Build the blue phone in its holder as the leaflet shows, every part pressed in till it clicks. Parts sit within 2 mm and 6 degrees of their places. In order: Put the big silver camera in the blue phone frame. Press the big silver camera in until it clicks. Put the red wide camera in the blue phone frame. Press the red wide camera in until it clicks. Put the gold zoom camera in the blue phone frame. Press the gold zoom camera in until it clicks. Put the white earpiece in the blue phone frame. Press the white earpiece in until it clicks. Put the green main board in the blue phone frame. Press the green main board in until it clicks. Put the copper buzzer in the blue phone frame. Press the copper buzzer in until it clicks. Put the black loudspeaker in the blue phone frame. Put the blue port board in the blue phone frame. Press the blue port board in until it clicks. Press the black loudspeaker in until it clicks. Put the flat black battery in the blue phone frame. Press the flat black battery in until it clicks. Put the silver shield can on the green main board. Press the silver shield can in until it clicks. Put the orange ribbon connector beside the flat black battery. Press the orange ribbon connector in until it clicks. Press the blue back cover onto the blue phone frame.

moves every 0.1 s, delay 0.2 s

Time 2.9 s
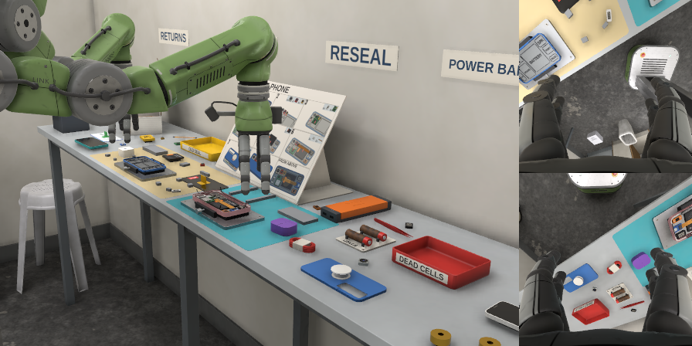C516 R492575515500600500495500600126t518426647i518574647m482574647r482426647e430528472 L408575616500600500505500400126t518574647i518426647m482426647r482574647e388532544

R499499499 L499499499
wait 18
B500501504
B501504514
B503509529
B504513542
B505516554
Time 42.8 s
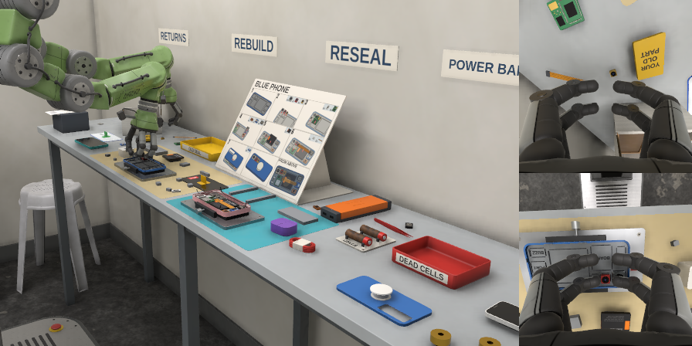C516 R402608678479597486444500583016t518484630i518516630m482518630r482484631e371550623 L409604777499599513400500491018t518517630i518483631m482483631r482517630e348542721

Rt500505500i500495500m500495500r500505500
R499498499m500495500r500505500
R499500500t500503500i500495500m500495500r500505500
R500502500t500503500i500495500m500495500r500505500
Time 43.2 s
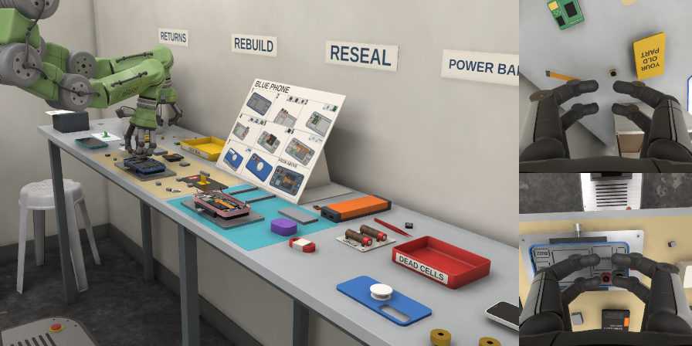C516 R402607677480597487444500583009t518488630i518513630m482515631r482488631e370550622 L409604777499599514400500491018t518517630i518483631m482483631r482517630e348542721

R500502499i500495500m500495500r500505500
R500502499t500503500i500495500m500495500r500505500
R499504499t500504500i500496500m500495500
R499507499t500504500m500496500
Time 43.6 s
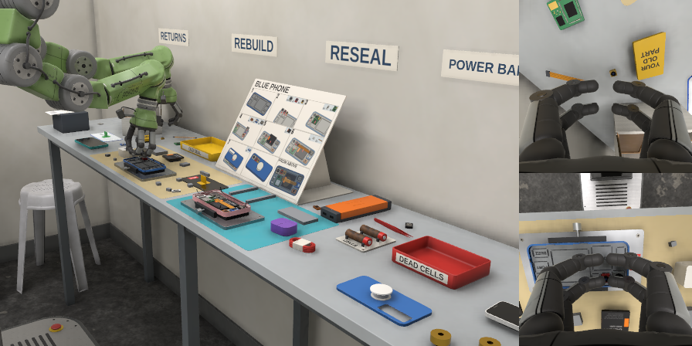C516 R402608677480597487444500583000t518491630i518507630m482509631r482493631e370550622 L409604777499599513400500491018t518517630i518483631m482483631r482517630e348542721

R499510499t500500499i500497498m500497498r500503498
R499515498t500501498i500495497m500496498r500505498
R499517497
R499519497499499501500t500502499i500496498
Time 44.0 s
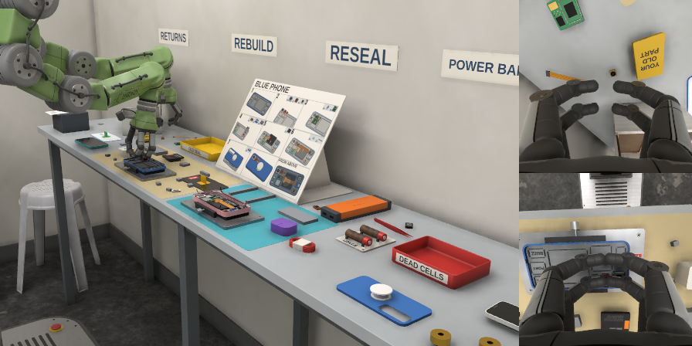C516 R402610678481597488444499583000t518493631i518506631m482507629r482494629e370552622 L409603776499599514400501491018t518517630i518483631m482483631r482517630e348542721

R499519497
R500517497
R500511497t500501500i500498499m500498503r500503503
R500505497t500499500i500503500m500502504r500498504
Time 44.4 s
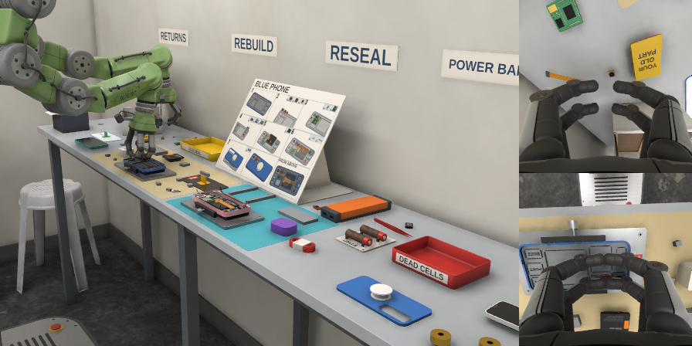C516 R402610678483598490444499583000t518492630i518505630m482507627r482494626e370553621 L408603776499599514400501491018t518517630i518483631m482483631r482517630e348542721

R499498497t500497500i500505500m500504504r500495504
R499492497r500494504
R499484498
R498479498
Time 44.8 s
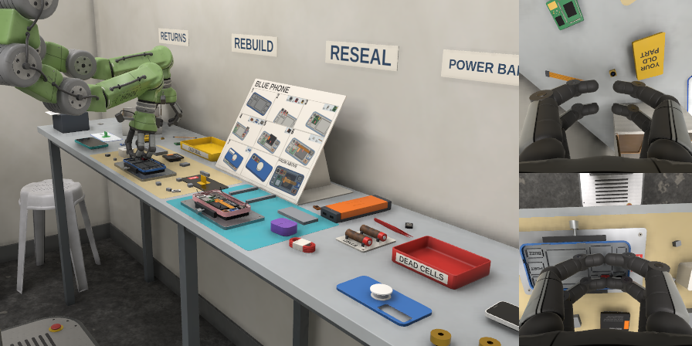C516 R402609677481597488443500582002t518490630i518508630m482508630r482492629e370551621 L409604777499599513400500491018t518517630i518483631m482483631r482517630e348542721

R498482499r500501500
R498488499t500501500r500501500
R500493499
R500498499
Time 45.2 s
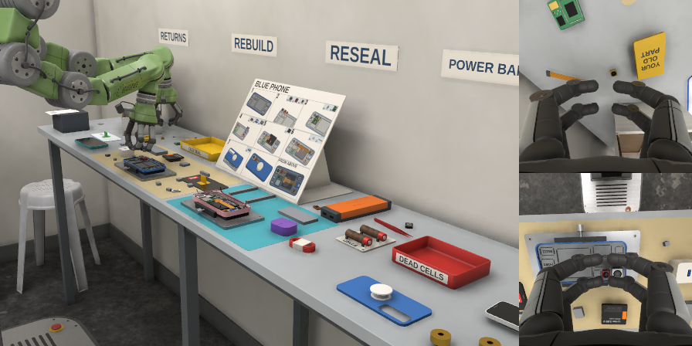C516 R402602677481597487443500582004t518490630i518510631m482510631r482490631e370547622 L409603776499599514400501491018t518517630i518483631m482483631r482517630e348542721

hold
hold
hold
L504498496498500499500t500503500i500498500m500498500r500502500
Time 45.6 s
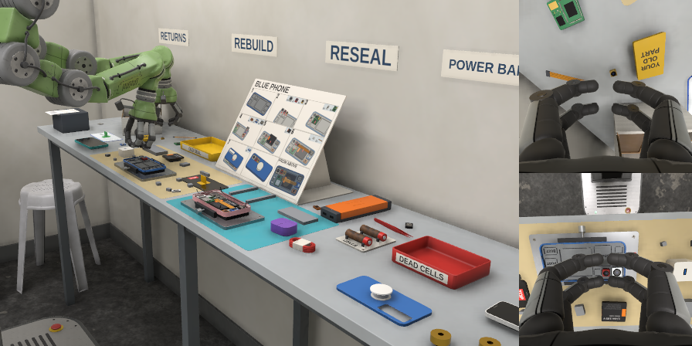C516 R402601677480597487443500582004t518490630i518510631m482510631r482490631e370547622 L409604777499599513400500491018t518517630i518483631m482483631r482517630e348542721

L510498493495501498500t500508500i500492500m500492500r500508500
L515497490493501496500t500513502i500487500m500487500r500513500
L516497489492500496500t500515505i500483506m500483506r500517506
L514498490494500497500t500514510i500482513m500482513r500518513
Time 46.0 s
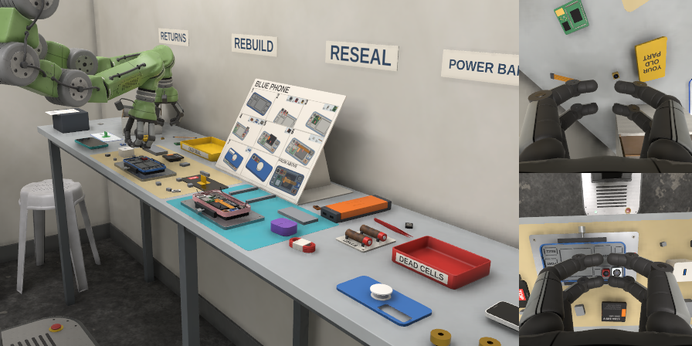C516 R402601677480597487443500582004t518490630i518510631m482510631r482490631e370547622 L412603775501600509400502491028t518522630i518478631m482478631r482522631e350539722

L511501492496500498500t500517514i500482514m500482514r500518514
L505502495t500514510i500485509m500485509r500515509
hold
hold
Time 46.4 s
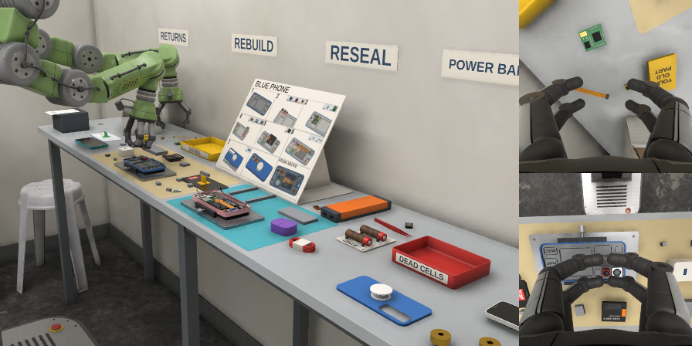C516 R402601677480597487443500582004t518490630i518510631m482510631r482490631e370547622 L418604771505600501401505491077t518546645i518453646m482453646r482547645e353536724

L499499499
Lt500502500
hold
hold
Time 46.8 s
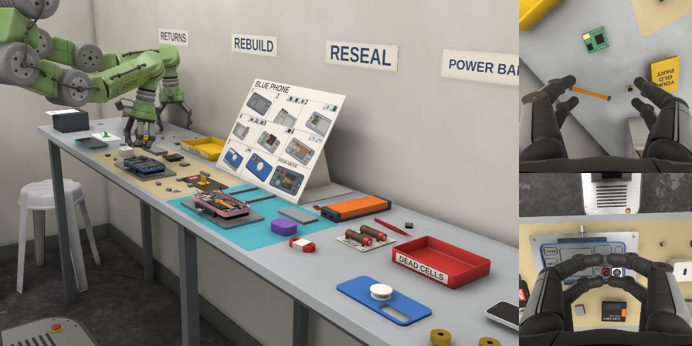C516 R402601677480597487443500582004t518490630i518510631m482510631r482490631e370547622 L418604771505600501401505491085t518550647i518449647m482449647r482551646e353536724

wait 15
L499498498
hold
L500499499
hold
L499500499
L499507498
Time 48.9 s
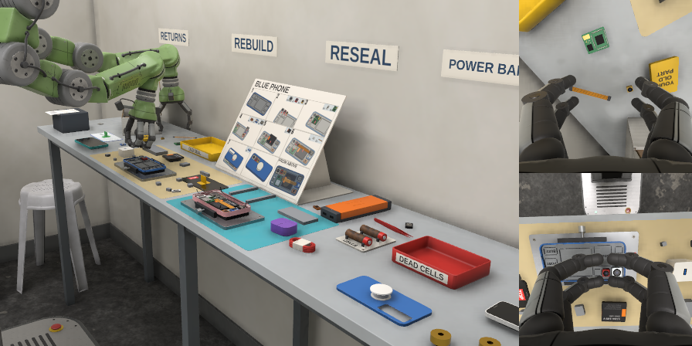C516 R402601677480597487443500582004t518490630i518510631m482510631r482490631e370547622 L418604771505600501401505491085t518550647i518449647m482449647r482551646e353536724

L500514498500500499500
L500515498
L500512498
L499509498500500500500
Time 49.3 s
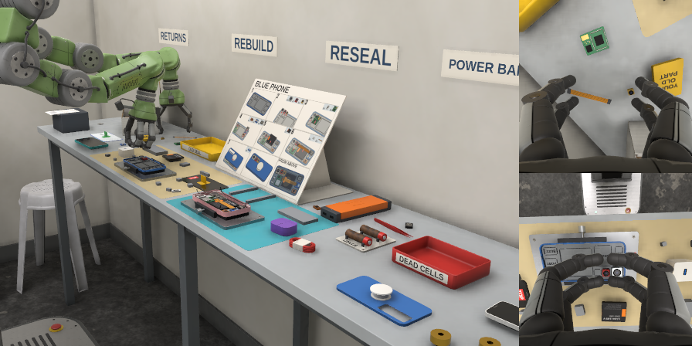C516 R402601677480597487443500582004t518490630i518510631m482510631r482490631e370547622 L418608770505600500401505491085t518550647i518449647m482449647r482551646e353537724

L500508498
L504504493
L507504486r500499501
L509504484r500498501
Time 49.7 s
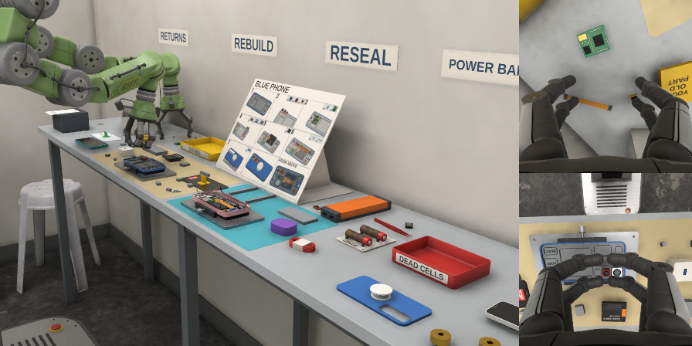C516 R402601677480597487443500582004t518490630i518510631m482510631r482490631e370547622 L419611769505600501401505491085t518550647i518449647m482449647r482552646e355537724

L509503484r500497501
L509503484
L508503485r500496501
L504503490
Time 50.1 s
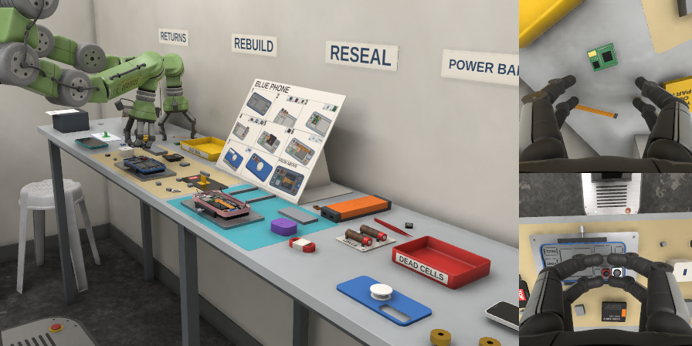C516 R402601677480597487443500582004t518490630i518510631m482510631r482490631e370547622 L424611763505600501401505491085t518550647i518449647m482449647r482553646e357536721

L500502495r500496501
L498494498
L498485498r500496501
L499479499r500499501
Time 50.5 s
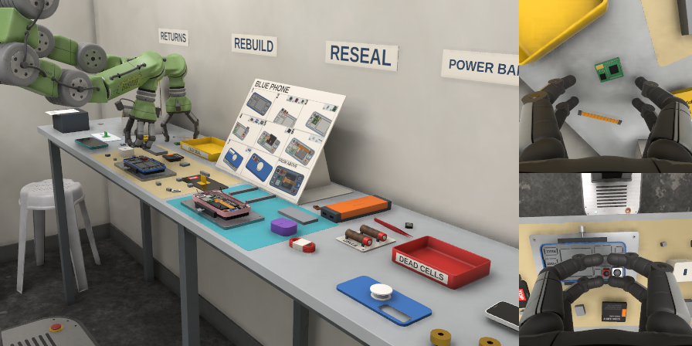C516 R402601677480597487443500582004t518490630i518510631m482510631r482490631e370547622 L425611761505600501400505491085t518550647i518449647m482449647r482551646e357537720

L499481499r500501500
L499488499r500502500
hold
hold
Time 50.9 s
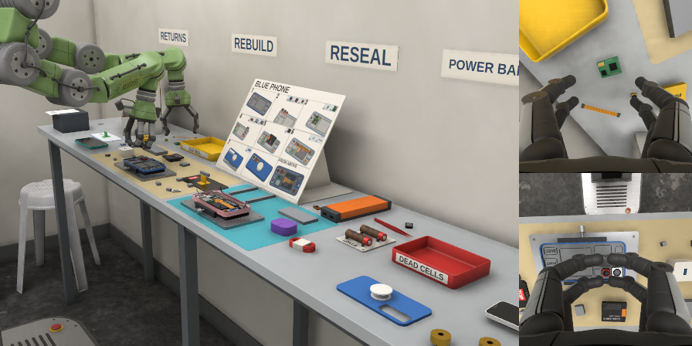C516 R402601677480597487443500582004t518490630i518510631m482510631r482490631e370547622 L425603761506600500401506491085t518550647i518449647m482449647r482549647e356536719

hold
R508500491500500499500e501497497 L499499501501508500500t500497500i500503500m500503500r500499499
R517499481501500498500e500497491 L498498502502516501500t500492497i500509498m500509498r500493498
R525499471502500497500e499499486 L497498502502523501500t500488492i500512492m500512492r500489492
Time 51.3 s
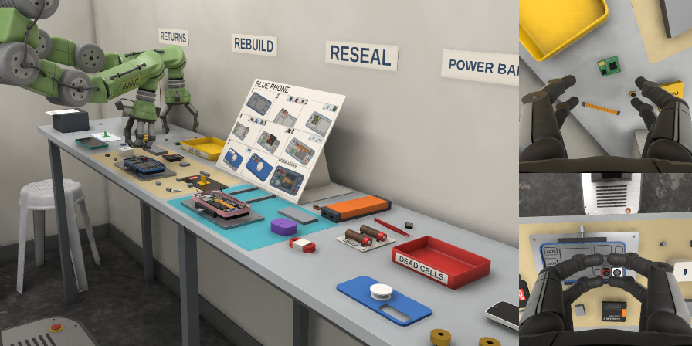C516 R402601677480597487443500582004t518490630i518510631m482510631r482490631e370546621 L425603761505600500400505492085t518550647i518449647m482449647r482550647e356536719

R530500465503500496500e499501485 L496498502503529500500i500513488m500513488r500487488
R533500462503500496500e499500486 L496498502504532500500t500493492i500512487m500512487r500487487
R534499462502500496500 L496499502504532500500t500490490i500511491m500511491r500489491
R535499462502500496500 L496499502503532500500t500491493i500510496m500510496r500490496
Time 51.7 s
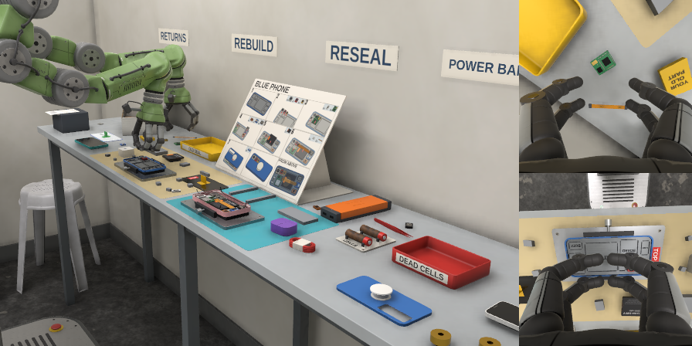C516 R414601664484598490443499582004t518490630i518510631m482510631r482490631e369546614 L424603763505600502405504529057t518538639i518465637m482465637r482536637e355538719

R536500463502500495500 L495499502503532499500i500510499m500510499r500491499
R537500463502500495500 L495499501503533499500t500497499r500494500
R537499464502500496500 L494499500503533499500t500496499i500505500m500505500r500494500
R537499464502500496500 L494499500503532498500t500494500i500505500m500505500r500494500
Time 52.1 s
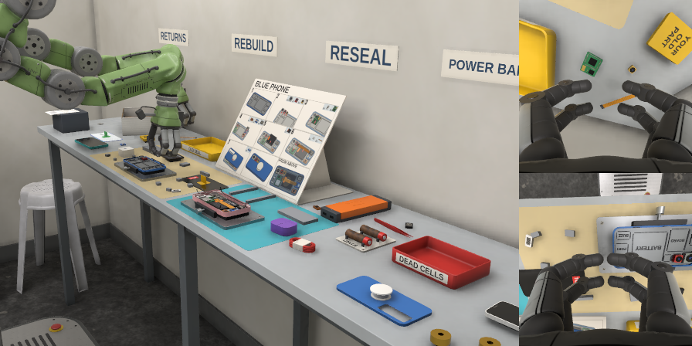C516 R429602648490599494443499582004t518490630i518510631m482510631r482490631e371547611 L422603764508600504429503570035t518528631i518477631m482477631r482523631e352541718

R536500463502500495500 L493500500503530497500t500495500
R533500463502500495500 L490504503502524498500t500496500
R529500464501500496500 L487509506501517499500t500496500
R522500471501500496500 L487513507501508499500t500498500
